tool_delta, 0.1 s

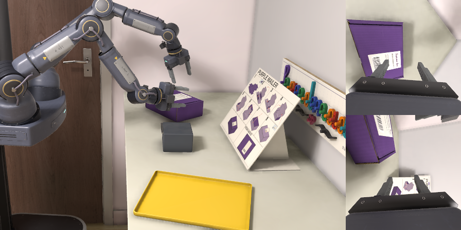R 69 533 1658, 83 17 53, 15 -98 9, 59. L 61 502 1875, 27 94 20, 79 -34 51, 80. Base. Camera 1518, 1 35 94, 100 -4 0

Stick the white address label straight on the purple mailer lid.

R500500500 L474495534499500500500 B500500500
